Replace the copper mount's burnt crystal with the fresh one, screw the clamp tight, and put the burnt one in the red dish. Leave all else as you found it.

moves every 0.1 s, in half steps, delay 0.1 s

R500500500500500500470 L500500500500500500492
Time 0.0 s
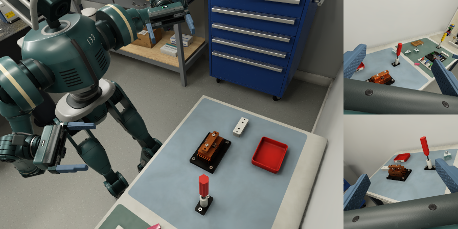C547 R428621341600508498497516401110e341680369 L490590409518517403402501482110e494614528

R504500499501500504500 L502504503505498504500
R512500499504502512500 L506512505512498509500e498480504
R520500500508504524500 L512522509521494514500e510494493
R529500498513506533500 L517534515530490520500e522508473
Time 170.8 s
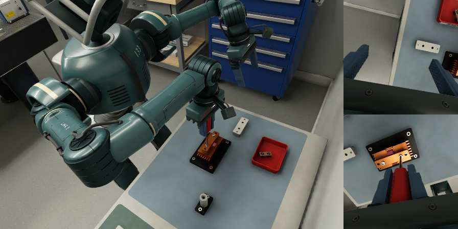C547 R507640358500600500431500427024e453585307 L549636409525595481440500420102e539606492

R498484501500480500500
R498466497501482502500
R496456485500482500500
R494468452500474500500
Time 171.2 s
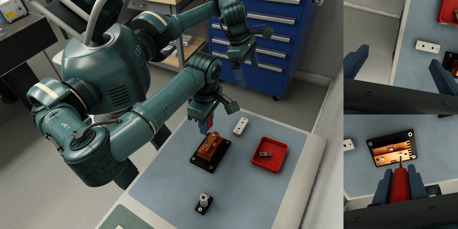C547 R507636358500600500443500418024e453585307 L549636410525595481440500420102e539606492

R488486419500464500500
R485496398501458502500
R484498397501456502500
R485498398500456500500
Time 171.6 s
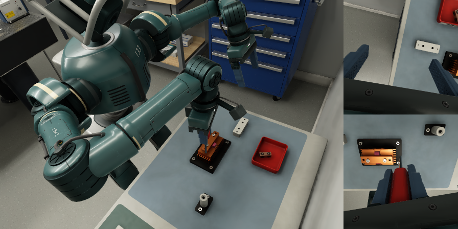C547 R505632344500600500464500407024e445586300 L549636409525595481440500420102e539606492

R483500399498456501500
R486516415498462501500
R490532437500468500500
R494538466500480500500
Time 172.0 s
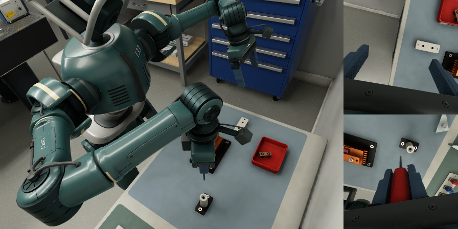C547 R501633323500600500493500400024e434591293 L549636409525595481440500420102e539606492

R499534488500490500500
R500520500
hold
R500500500
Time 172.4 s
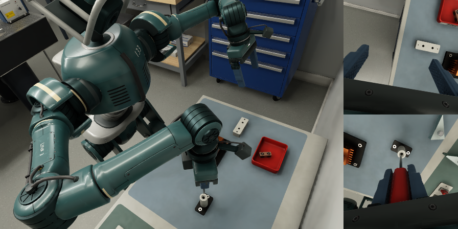C547 R501640319500600500503500400024e432594291 L549636409525595481440500420102e539606492

R500500500
R500502500
R499512498
R499526498
R499540498
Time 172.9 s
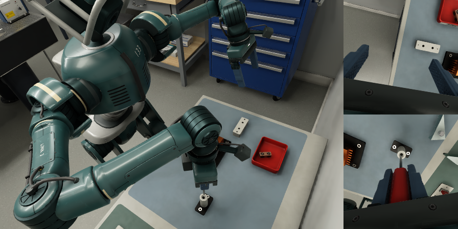C547 R500641319500600500503500400024e432595291 L549636409525595481440500420102e539606492

R499548498500498500500
R498550501
R498550501
R500538500
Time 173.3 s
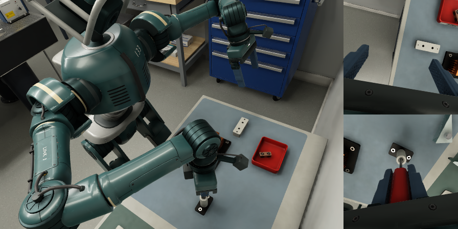C547 R500651319500600500504500400024e431599290 L549636409525595481440500420102e539606492

R500526500
R500512500
hold
hold
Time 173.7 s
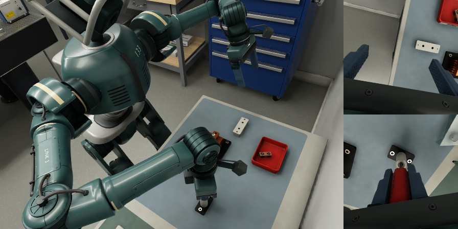C547 R500656319500600500504500400024e431602290 L549636409525595481440500420102e539606492

R500500500500500500521
hold
hold
hold
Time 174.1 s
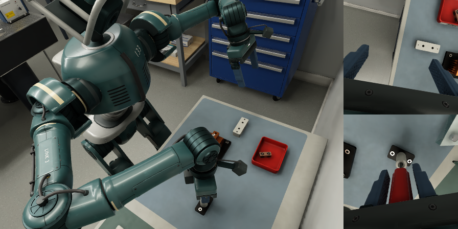C547 R500656319500600500504500400044e431602290 L549636409525595481440500420102e539606492

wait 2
R500496500
R500480500
R500460500e500476503
R500432500e502462506
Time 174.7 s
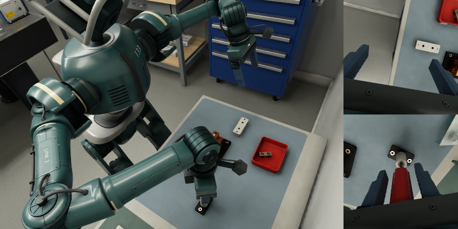C547 R500655318500600500504500400045e431602290 L549636409525595481440500420102e539606492

R497410500499504498500
R486400498496514495500
R471404495493526490525
R453414491490544480500
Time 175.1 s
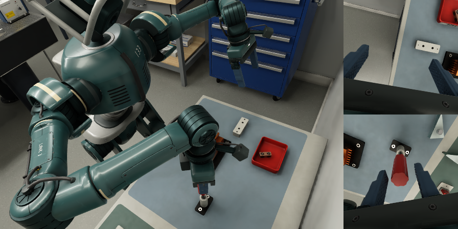C547 R499638318502600499500499400045e430593291 L549636409525595481440500420102e539606492

R437426490488558471500
R430440488490562470500
R434452490493558470500
R450466490496544475500
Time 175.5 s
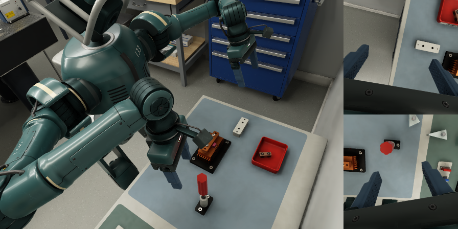C547 R487621317517598488462495407070e414586288 L549636409525595481440500420102e539606492

R468478494499530483500
R485490497500516493500
hold
R500500500500500500500
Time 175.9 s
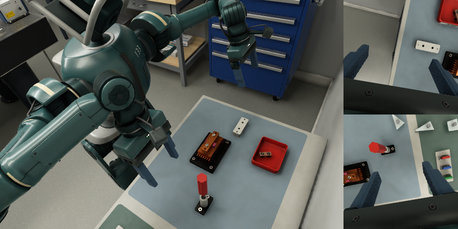C547 R479616315526595481441500419070e404586288 L549636409525595481440500420102e539606492

hold
hold
hold
hold
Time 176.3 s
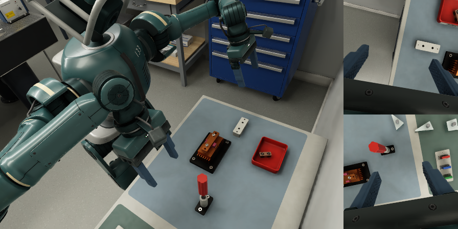C547 R479616315526595481441500419070e404586288 L549636409525595481440500420102e539606492

hold
hold
hold
hold
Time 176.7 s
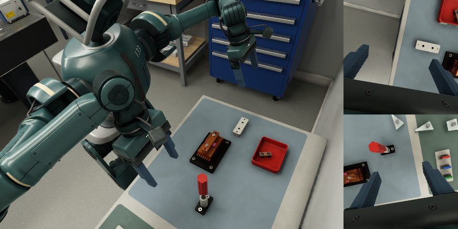C547 R479616315526595481441500419070e404586288 L549636409525595481440500420102e539606492

hold
hold
hold
hold
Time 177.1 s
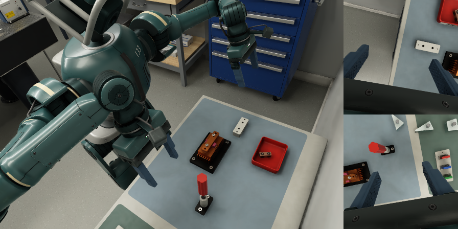C547 R479616315526595481441500419070e404586288 L549636409525595481440500420102e539606492

hold
hold
hold
hold
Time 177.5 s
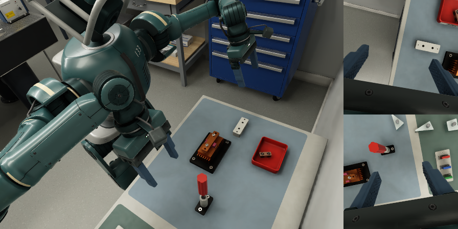C547 R479616315526595481441500419070e404586288 L549636409525595481440500420102e539606492

done
